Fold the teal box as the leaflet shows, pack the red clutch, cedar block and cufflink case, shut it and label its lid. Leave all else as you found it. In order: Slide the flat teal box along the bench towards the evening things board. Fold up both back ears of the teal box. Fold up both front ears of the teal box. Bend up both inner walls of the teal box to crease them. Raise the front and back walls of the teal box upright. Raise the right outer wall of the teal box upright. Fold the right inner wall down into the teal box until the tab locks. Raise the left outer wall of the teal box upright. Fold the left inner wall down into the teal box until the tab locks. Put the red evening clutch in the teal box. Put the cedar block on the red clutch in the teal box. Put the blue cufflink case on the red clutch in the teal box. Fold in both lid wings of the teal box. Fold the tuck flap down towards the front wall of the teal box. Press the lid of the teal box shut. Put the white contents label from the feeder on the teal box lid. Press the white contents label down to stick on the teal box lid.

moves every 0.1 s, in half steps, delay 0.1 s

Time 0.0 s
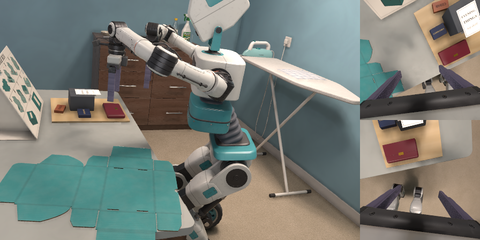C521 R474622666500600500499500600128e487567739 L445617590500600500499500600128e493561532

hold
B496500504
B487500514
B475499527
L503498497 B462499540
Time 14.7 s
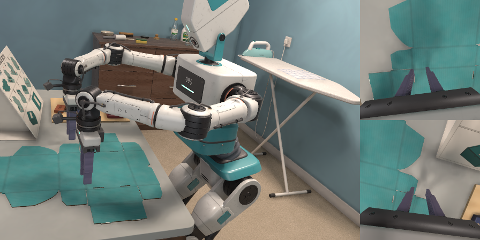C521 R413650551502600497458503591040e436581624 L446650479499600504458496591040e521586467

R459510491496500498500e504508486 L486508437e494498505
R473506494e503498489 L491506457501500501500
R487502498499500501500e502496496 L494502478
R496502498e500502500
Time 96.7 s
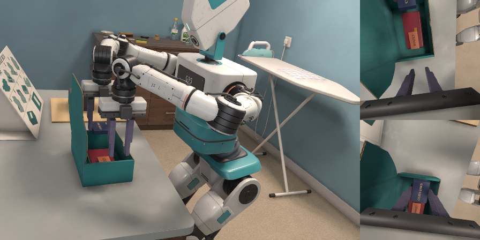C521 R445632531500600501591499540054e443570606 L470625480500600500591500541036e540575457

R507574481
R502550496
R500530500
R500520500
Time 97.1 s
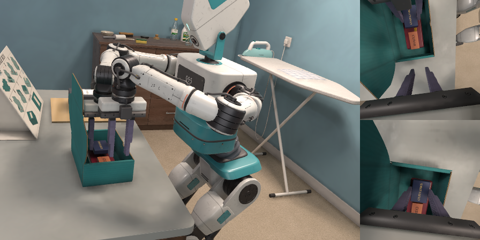C521 R448646525500600500591500541054e444577600 L470625480500600500591500541036e540575457

R499512501
R499506501500500500511
hold
hold
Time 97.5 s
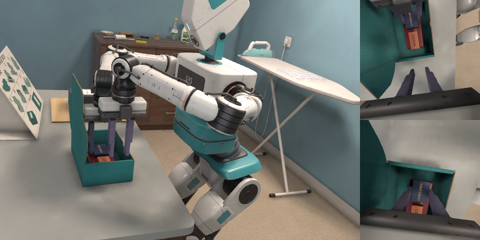C521 R448649525500600500591500541054e443578600 L470625480500600500591500541036e540575457

hold
hold
hold
R500496500 L500496500
R500486500e500484500 L500486500e500482500
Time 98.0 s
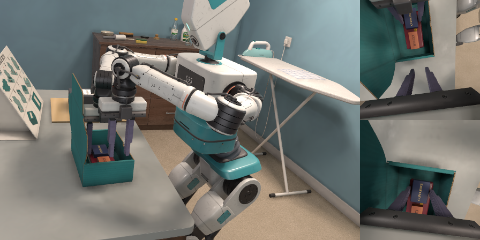C521 R448649525500600500591500541065e443579600 L470625480500600500591500541036e540575457

R500474500e500470500 L499474501e500468500
R500462500e500460500 L501462501e500458500
R500452500e500454500 L500452500e499454501
R501442499e500448500 L500442500e499450501
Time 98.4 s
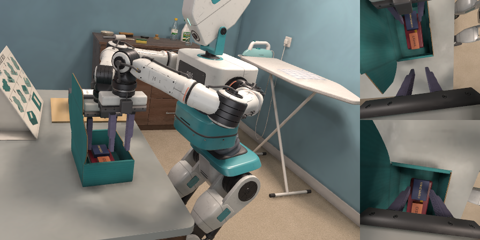C521 R447644526500600500591500541065e444573600 L470619481500600500591500541036e540569457

R500446500e500450500 L500444500e499452501
R500456500e500456500 L500454500e500454500
R500458500e500458500 L500460500e500456500
R500456500e500458500 L500458500e500456500
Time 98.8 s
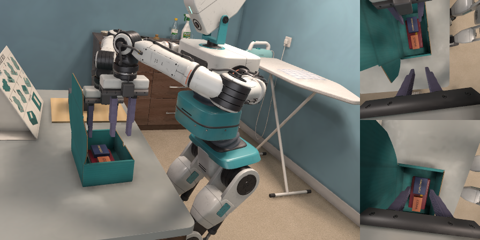C521 R448633525500600500591500541065e444562600 L470609480500600501591500541036e540558458

R500456500e500456500 L500456500e500456500
R500458500e500456500 L500456500e500456500
R500458500e500456500 L500458500e500458500
R500460500e500458500 L500462500e500460500
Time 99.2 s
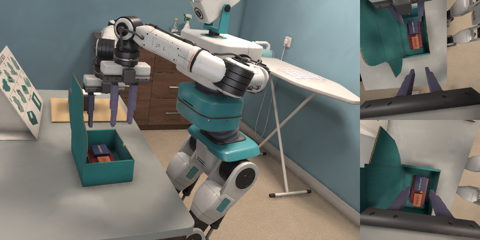C521 R448622525500600500591500541065e444552600 L470598480500600500591500541036e540548458

R500470500e500464500 L500470500e500464500
R500484500e500476500 L500482500e501474499
hold
hold
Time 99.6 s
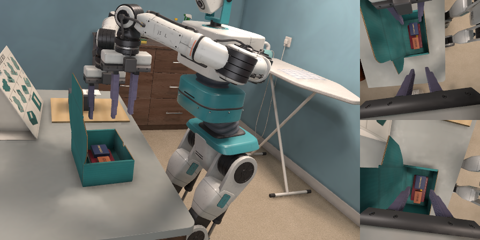C521 R448616525500600500591500541065e444544600 L470591481500600500591500541036e540540458

hold
hold
R493456507 L459504494
R484420518500500500485 L419512487
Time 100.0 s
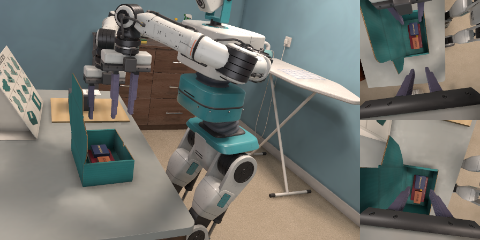C521 R448616525500600500591500541065e444544600 L470591481500600500591500541036e540540457

R464422535 L406516482499500499500
R446440551500500497472 L412516474
R437454559 L432514475
R429462556 L456510481
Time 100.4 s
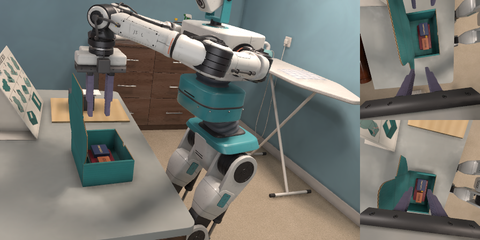C521 R440600533500600500591500541038e442537608 L452594476501600501591499541036e524541466

R420476534 L479504489
R415490510
R431502495
R455506489 L499500499
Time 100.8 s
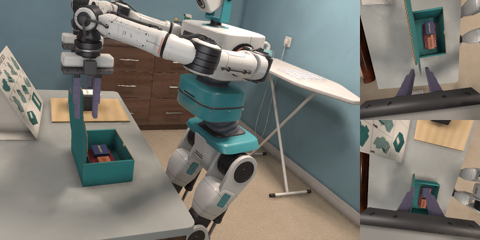C521 R423595540501600499591499541037e440536613 L446595474501600500591499541036e520542470

R479504492
hold
hold
hold
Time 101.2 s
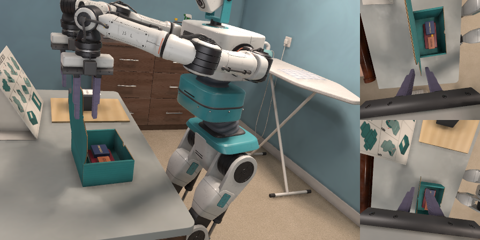C521 R417595539501600500591499541037e441537609 L446595474500600500591500541036e520542470

R499522499501500499495 L500522500500500500495
R499544499 L500544500500500497500e499514499
R499552499 L499552499
R500544500 L499544501
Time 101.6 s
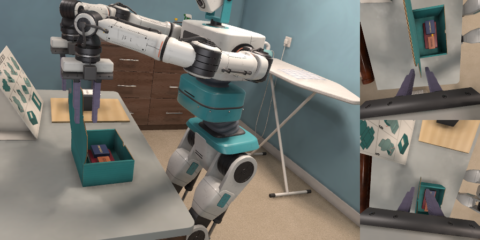C521 R417600539502600501591498541037e441540609 L446600474501600500591499541036e520543469

R500532500 L501534501
R503522500500502500495 L501520499501498501495
R504510502500516500500 L503510500500484500500
R507502502500530500495 L506502503500470500495
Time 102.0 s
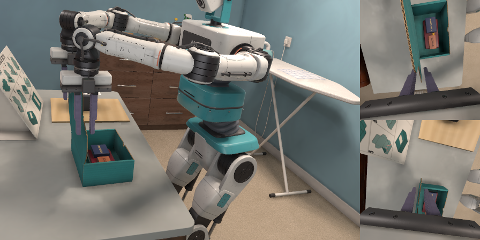C521 R417608539502600501591498541027e440543609 L446608474502600500591498541026e520547469

R508498503500536500500 L508500506500464500500
R510500502500536500495 L508500506500464500495
R510500502500536500500 L508500506500464500500
R508500500500536500495 L507500507500464500495e509492495
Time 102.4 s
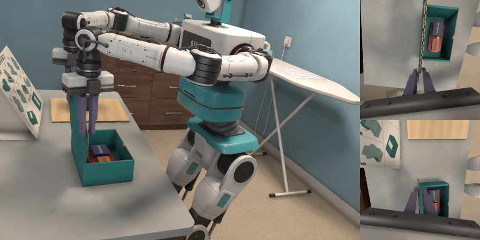C521 R419608539502600500599498517017e440543611 L448608475501600501578499563016e521548467

R510498499500536500500 L507500507499464499500
R511498498500536500496 L507498507499464499497
R511500498501536499500 L505498509500464500500
R511500498501536499497 L504498510500464500497
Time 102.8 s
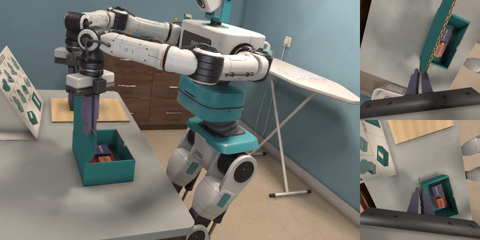C521 R421608539501600500599499489008e439542612 L449608476502600500558499582009e522547467

R510500496500536500500 L502498511500464500500
R507500499501538501497 L504500507500462500497
R507500499501538501500 L504500507500462500500
R507500496500536500500 L504500507500462500500
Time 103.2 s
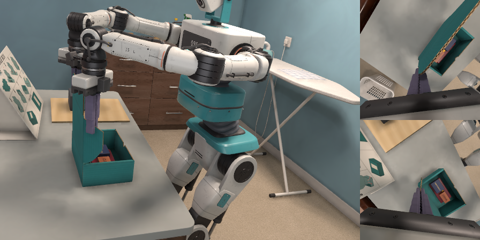C521 R423608539502600500593499462002e439542611 L450608478501600500533499594002e523547466

R507500496501536499505 L502500509499462499505
R507500496501538499500 L501500507499464499500
R507500496500538500500 L501500507500464500500e499490501
R506500495500538500500 L500500508500462500500
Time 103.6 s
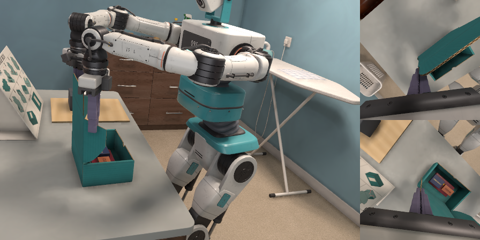C521 R425608537502600500579499438002e440542611 L450608480501600501506499600002e523547466

R506500495501538499500 L500500508499462499500
R507500493501536501500e505488493 L500500508499464501500
R514502498497534508500 L508502512497466508500
R521506500492532515500 L515506514493468517500
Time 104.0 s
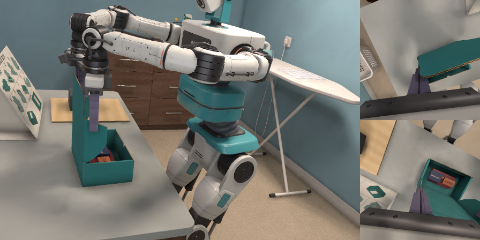C521 R426608536501600500559500419002e440540610 L450608482501600500478500598002e523546466

R527508503488528519500 L520510517492470521500
R529512506486524523500 L523512517492474526500
R529516509486518526500 L526516517491482529500
R529518511484512528500 L528520516490490531500
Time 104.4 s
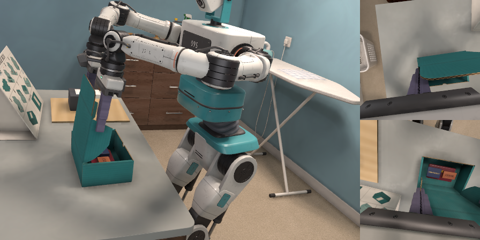C521 R431610537485599493540500408002e439537616 L454610486485599493458500591002e533547460

R528522513484508530500 L528522513487494530500
R528524513486504529500 L529524511487498530500
R526526511486502529500 L528526510486500529500
R525528513486500529500 L525528510486500529500
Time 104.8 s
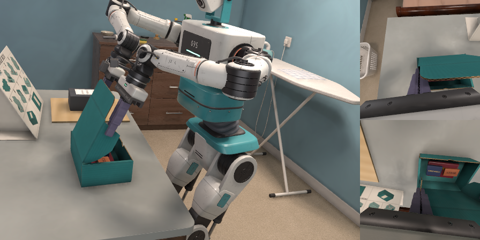C521 R438614539461590482535497407002e439534619 L460614489460590482454497589002e546550454

R522530512486500529500 L522530510487498530500
R519530509487502530500 L519530507487498530500
R518532508486502529500e511528444 L518532505486500529500e519538497
R517532507486502529500 L515532505486500529500
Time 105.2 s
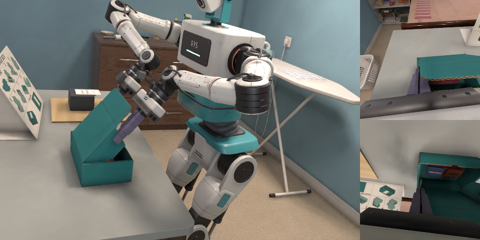C521 R442619541442577474537496407002e440537612 L465619491441577473454496589002e553559452

R514534506487502530500 L512534505487500530500
R511534506486500532500 L511534503487500530500
R510536505484500530500 L508534503487500530500
R508532503486502529500 L506532503489500529500
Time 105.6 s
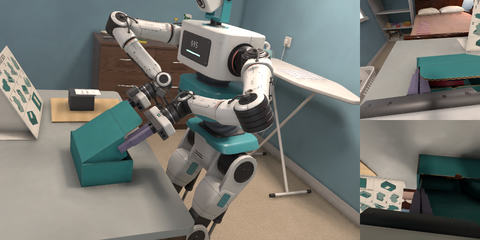C521 R446627543424555465538495408002e444548598 L468627493423554465456495590002e557570453

R504520502492500518500 L504520502493500517500e498528510
R500506500497500506500
hold
R500500500
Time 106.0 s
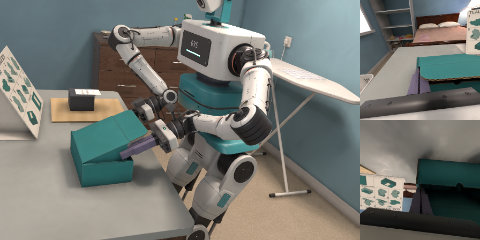C521 R447632543417541462539494408002e448557591 L470632493416540462457494590002e557578455

R500500500500500500514 L497500500501500499514
hold
hold
L500500500500500500500
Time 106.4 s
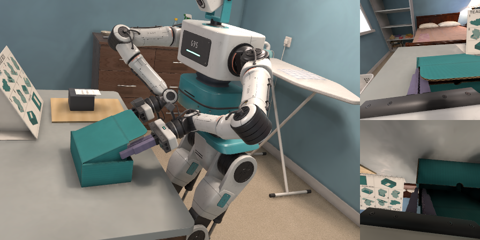C521 R447632543417541463538494408016e448557591 L469632493417541462457494590002e557578455

hold
hold
R501498501500500497500 L503500503
R518492511505500488500 L521500508
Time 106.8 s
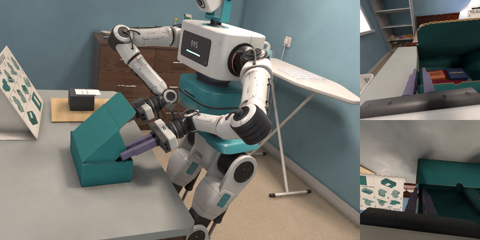C521 R447632543417541462539494408016e448557591 L470632493417540462457494590016e557578455

R534484520511500477500e485464522 L539500513e510502499
R541480525513500470500 L547500517e521510500
R534480526514500468497 L543496509499502499500e528504499
R501484543510496469500 L520482468490508492500e549458483
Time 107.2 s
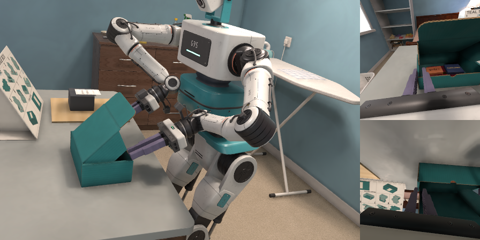C521 R454628548426559466537494407016e445551596 L478632496417541463457494590016e560579455

R463488558503492468500 L492464429481514485500
R436492552500492467500 L476446425478518479500
R426496532500492467497 L468430437478518479500
R422502503500490467500e504464633 L463418453478518482500
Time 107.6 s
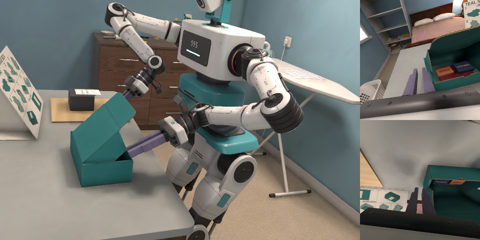C521 R447626557442574465540488409013e437540624 L477625484418545465466509593016e573565451

R422506479500490467500 L458412468478518482500
R424508464502490466500 L456410478478518479500
R426510457500490467500e502492511 L457410482478518479507e483446499
R429510454500492467500 L458410487477518480500e472442501
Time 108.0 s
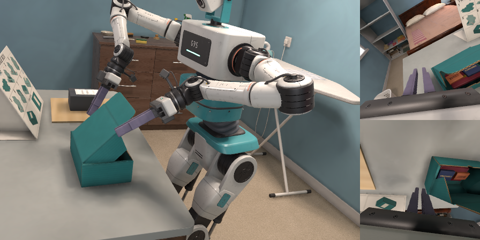C521 R428627553468587463542478412010e438534644 L467603476421552469484530594016e578553451

R432512451500492467497 L459410499477518480529e462442502
R442518442499490469500 L469422531478518482500e443442508
R459528437499490469500 L480438564478518482534e427438515
R488536433500490467500 L493462585477516480500e415434520
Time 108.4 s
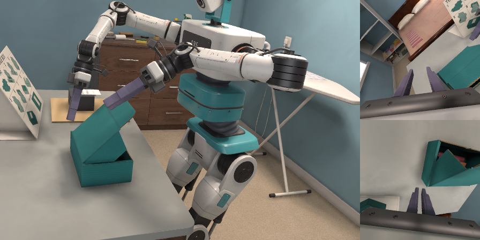C521 R414631541492592461540467415010e436539637 L459585480424558471502547588055e570540452

R512542430500490470500 L501480596478516479524e408436529
R530544432500492476497 L505488601478518479500e406440539
R539542438500496482500 L506490602480518481512e408438550
R532532455499498490500 L506490602484514485500e410440562
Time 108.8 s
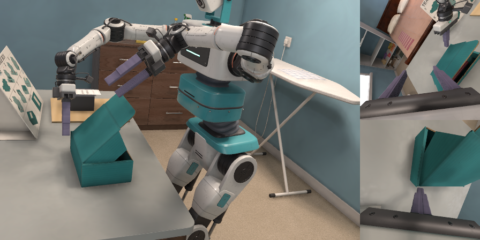C521 R417639526515591461538459417000e437554620 L459580501430565470522560577099e550526458

R520520471 L506490597489510491500
R508508485 L505492577495506494500
L503496551499502499500
L500500524
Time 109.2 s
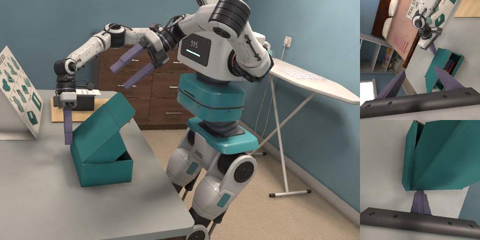C521 R421643521518590461537457418000e439559612 L460578520432567469530564571100e533515471

hold
hold
R500500500
hold
